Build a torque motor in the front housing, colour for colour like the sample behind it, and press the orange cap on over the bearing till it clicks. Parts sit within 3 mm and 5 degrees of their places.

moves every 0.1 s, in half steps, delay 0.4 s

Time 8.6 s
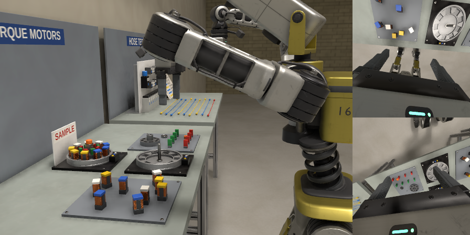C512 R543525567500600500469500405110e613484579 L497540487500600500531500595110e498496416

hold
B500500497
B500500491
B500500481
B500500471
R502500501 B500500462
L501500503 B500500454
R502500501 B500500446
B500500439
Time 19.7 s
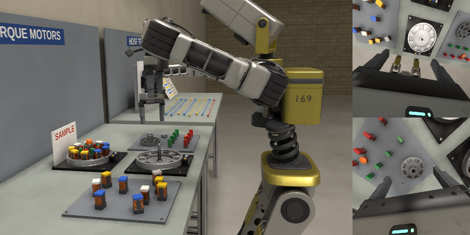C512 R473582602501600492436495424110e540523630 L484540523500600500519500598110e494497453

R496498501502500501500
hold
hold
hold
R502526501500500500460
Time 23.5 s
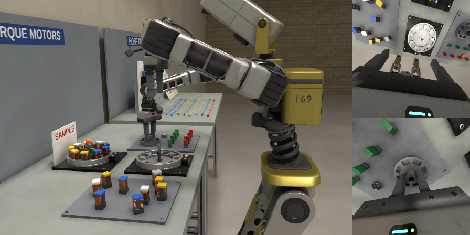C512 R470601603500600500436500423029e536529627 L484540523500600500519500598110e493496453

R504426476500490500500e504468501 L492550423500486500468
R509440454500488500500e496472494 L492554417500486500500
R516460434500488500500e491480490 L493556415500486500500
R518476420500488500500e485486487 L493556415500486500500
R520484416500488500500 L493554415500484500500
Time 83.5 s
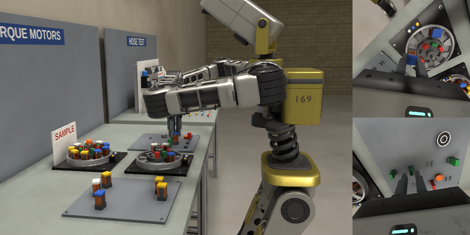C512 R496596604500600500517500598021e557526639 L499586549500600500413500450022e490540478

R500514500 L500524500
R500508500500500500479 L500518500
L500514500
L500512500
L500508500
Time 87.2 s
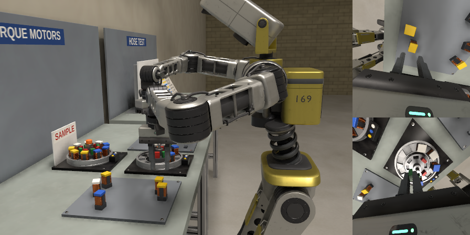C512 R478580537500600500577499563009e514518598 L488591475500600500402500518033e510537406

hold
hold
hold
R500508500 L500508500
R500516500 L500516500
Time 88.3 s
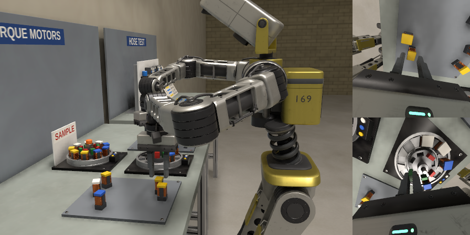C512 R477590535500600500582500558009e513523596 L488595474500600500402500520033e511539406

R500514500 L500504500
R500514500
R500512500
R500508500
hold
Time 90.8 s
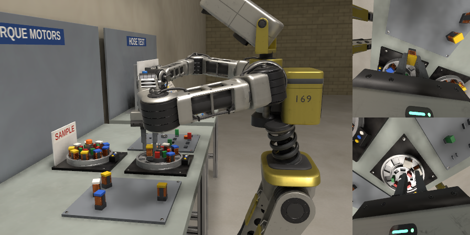C512 R485584560500600500556500583021e527520618 L478582505500600500400500500022e491536435

R521528575501468498500 L482494561501490503500
R516524558500472500500 L480494561501490503500
R513518542500478500500 L480496559502492501500
R507512523500488500500 L484502554500492500500
L486508548500492500500
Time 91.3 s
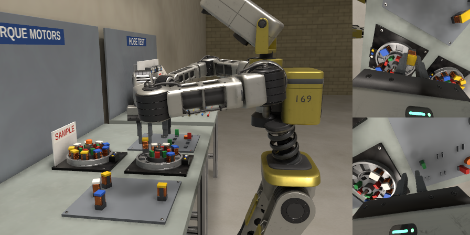C512 R491592583500600500528500596021e543523632 L473581522500600500400500492022e487535452

R500502500 L487510538500492500500
L491510527500494500500
L496508513
hold
L500500500
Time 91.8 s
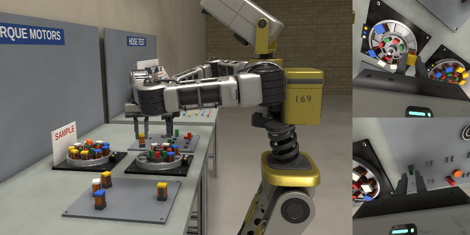C512 R493595589500600500518500598021e547525634 L469582535501600500401501484022e487534466

hold
hold
R500508500500498500500 L500510500
R500516500500496500500 L500522500
R500522500500496500500 L500534500
R499524502 L500538500
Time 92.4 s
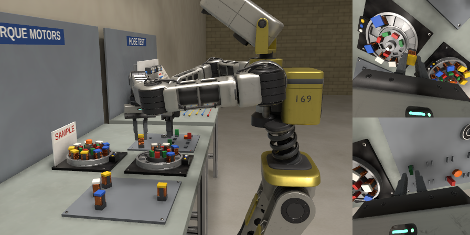C512 R493595589500600500518500598021e547525634 L468583537501600500402500483022e487535468

R499522502502498501500 L500536500
R500518500 L500530500
R501514498 L500522500
R500508500500500500479 L500518500
R500504500 L500516500
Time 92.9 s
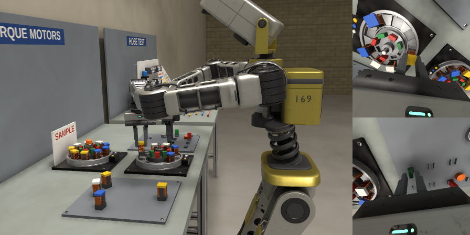C512 R493600589500600500515500599021e547527634 L468592537501600500402501483022e488539468

L500514500
L500508500
L500504500
hold
hold
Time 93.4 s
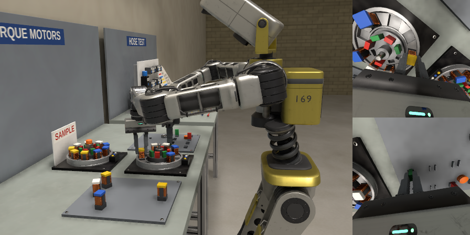C512 R493602589500600501515499599009e546528634 L468597537501600500402500483022e488541468

R500490500 L500502500500500500514
R500478500 L500502500500500500505
R500464500
R499456497
R500450494500506500500e502476501 L500492500
R498450487500514500500e495476496 L500478500
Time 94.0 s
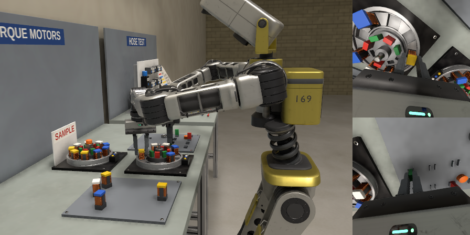C512 R493600589500600500515500599009e547527634 L468598537500600500402500483026e488542468

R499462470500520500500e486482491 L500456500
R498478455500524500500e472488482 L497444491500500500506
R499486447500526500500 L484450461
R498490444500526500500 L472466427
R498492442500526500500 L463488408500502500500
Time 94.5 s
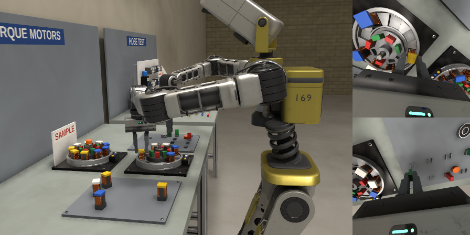C512 R493588586500600500523500597009e546522633 L468593537500600500401500483027e488539468

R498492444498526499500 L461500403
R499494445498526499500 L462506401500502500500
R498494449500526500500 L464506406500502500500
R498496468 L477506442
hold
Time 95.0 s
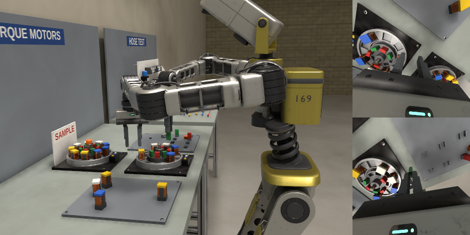C512 R492585571500600500546500589000e537520627 L461586519500600500401500484033e487536452

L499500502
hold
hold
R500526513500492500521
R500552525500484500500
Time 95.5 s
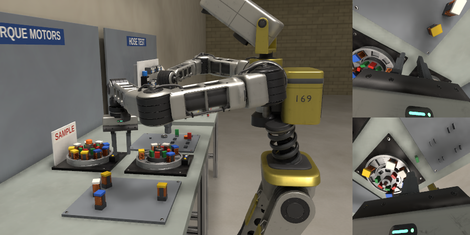C512 R492585564500600500556500583000e532520623 L456587506500600500401500485033e489536442

R501558534500482500500
R501548536500482500500
R500528525500488500500
hold
R500502500
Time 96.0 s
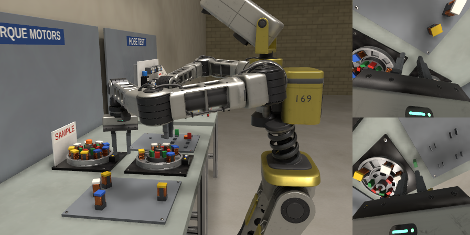C512 R492593569500600500548500587021e534524625 L456587506500600500401500485033e489536442

hold
hold
hold
R500508500500504500500
R501516498500506500500
R501522498500506500500
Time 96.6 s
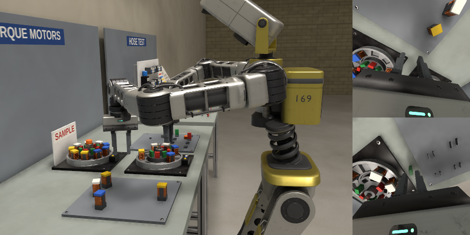C512 R492597572500600500544500590021e536526627 L456587506500600500401500484033e489536442

R501524498500504500500
R500522500
R500520500
R500514500
R500508500
hold
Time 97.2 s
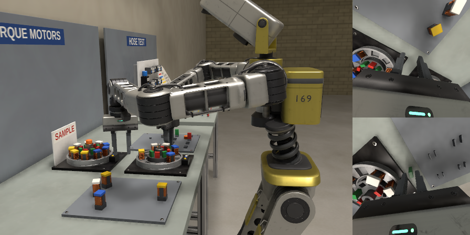C512 R492602571500600500547500588021e535528626 L456587506500600500401500484033e489536442

hold
R500500500499502502479
hold
R500500500500500500500
hold
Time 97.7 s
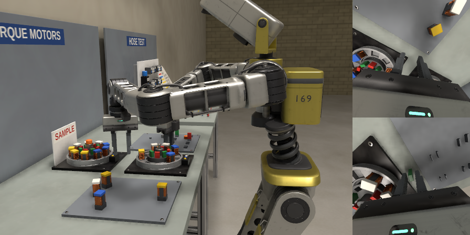C512 R492604572500600500547500588021e535529626 L456587506500600500401500484033e489536442

hold
hold
R500484500 L493500483
R500464500 L485502463500502500500
R500442500500508500500 L477504442
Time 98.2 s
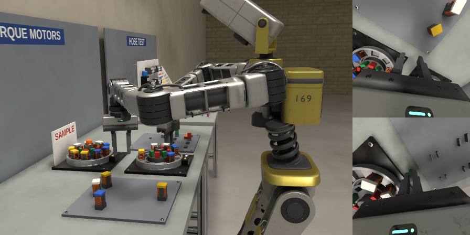C512 R492604572500600500548500588009e535529626 L456587506500600500401500484033e489536442

R499428496500516500500e505462504 L472506427500502500500
R499426483500522500500 L467506415
R498432461501526498500 L467506411500502500500
R498458436501528498500 L467510415
R496482418500528500500 L469514424500502500500
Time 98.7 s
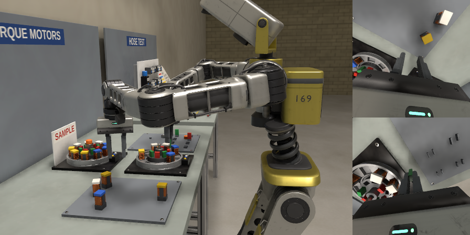C512 R492593571499600500553500585009e536524627 L451587495500600500401500486033e491536435

R498500417500530500500 L475516441
R498506425500530500500 L484514459500502500500
R498512442500524500500 L492510480
R499514460498518499500
R499510478497510501500 L500502500
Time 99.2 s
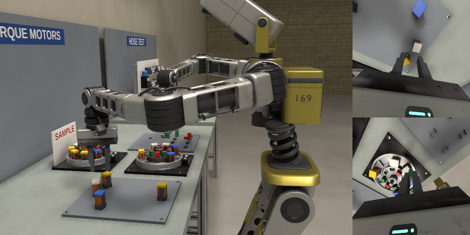C512 R492584554500600500573500569009e526520617 L443590474500600500401500487033e496536425

R500506494
R500502500500500500500
Re499494497
hold
hold
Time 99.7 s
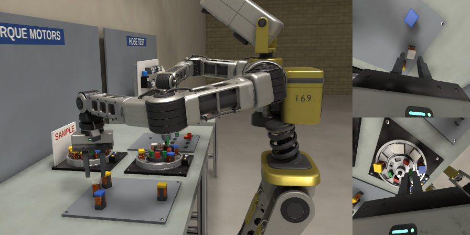C512 R492586545500600500582500558009e521521610 L442592471500600500401500488033e496536424

R502508501 L499510502
R502516501 L499516502
R502524501 L499522502
R500526500 L499524502
R500526500 L500526500
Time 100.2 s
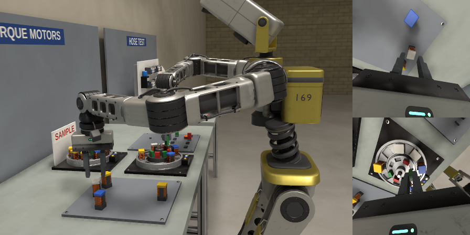C512 R492587545500600500582500558009e521521610 L442593471500600500401500488033e496536424

R500524500 L500522500
R500520500 L500514500
R500516500 L500508500500500500467
R500514500
R500514500
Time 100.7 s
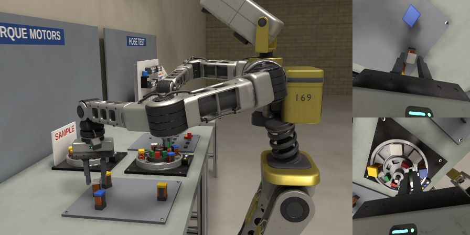C512 R492594545500600500582500558009e520524610 L442599471500600500401500488033e496539425

R500512500
R500508500
hold
hold
R500502500500500500514 L500486500
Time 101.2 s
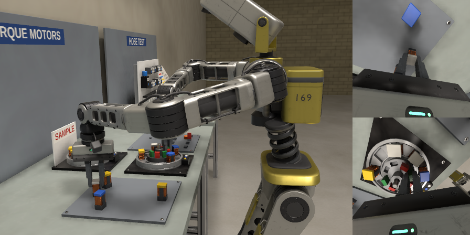C512 R492598545500600500582500558009e520526609 L442600471500600500401500488022e496539425

R500502500500500500506 L500470500500502500500
L499450502499504502500
R500500500 L501438504500508500500
R500490500 L506436519500512500500
R500480500 L513446536500514500500
R501460504 L521466556500514500500
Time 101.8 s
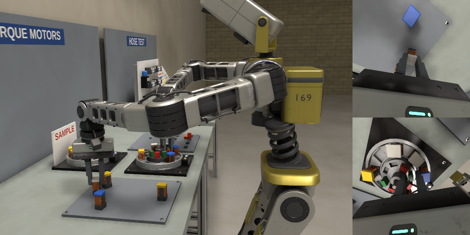C512 R492598545500600500582500558015e520527609 L442596471500600500401500489022e496537424

R502448513500498500506 L526486568500514500500
R504456544500494500500 L526494574500516500500
R508476577500488500500 L526496574500516500500
R510494596500482500500 L528496575500514500500
R511502601500478500500e564496561 L528496573500514500500
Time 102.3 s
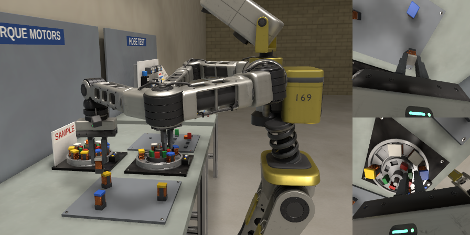C512 R492592546500600500582500558015e521523611 L445583480500600500400500500022e494533429

R511506601500476500500 L526496572500516500500
R511506601500474500500 L526496572500516500500
R511506601502474501500 L526494574500516500500
R511506601503476499500 L526496572500516500500
R511506601501476498500 L526496572502514501500
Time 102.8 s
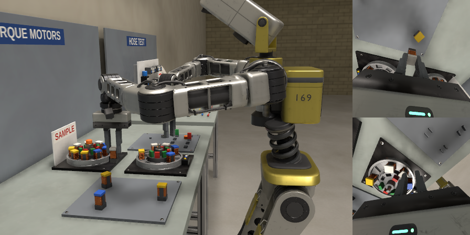C512 R494588568500600500572500569021e537521628 L452582500500600500401500514022e489534440

R511506601500476500500 L526496572502514501500
R509506598500476500500 L526494574500516500500
R509506598500476500500e557502519 L526496572500516500500
R511506601502476501500e552500515 L526496572500514500500
R511506599502474501500e543502510 L526498572500514500500
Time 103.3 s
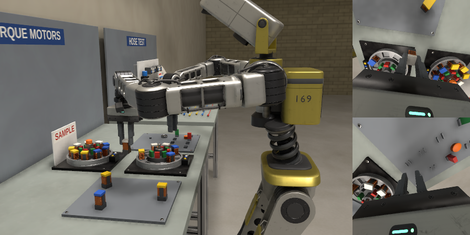C512 R497590595500600500554500584021e556524638 L459581520500600500404500528022e487533455

R509510592500474500500 L526502568500516500500
R506514582500476500500 L523508558502516501500
R506516563502480501500 L516510546502512501500
R504514544502484501500 L511512531500510500500
R503510522 L505508516
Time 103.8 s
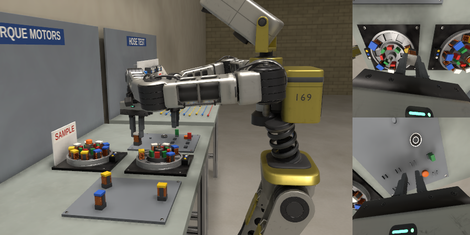C512 R500591621500600500534500594021e569525642 L467581539500600500409500542022e488532472

R502506507 L503506505
R500502500500500500500
hold
hold
R498508499 L500508500
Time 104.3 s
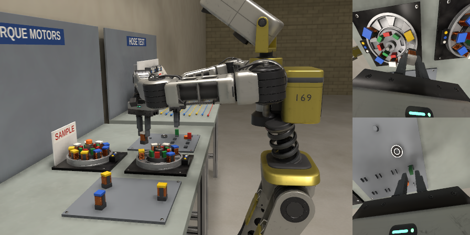C512 R501595634500600500521500598021e571526642 L470583549500600500413500550022e489533479

R499516497500498500500 L500520500
R499522497 L500532500
R500524500 L501538503
R500522500 L502536501
R500518500 L500530500
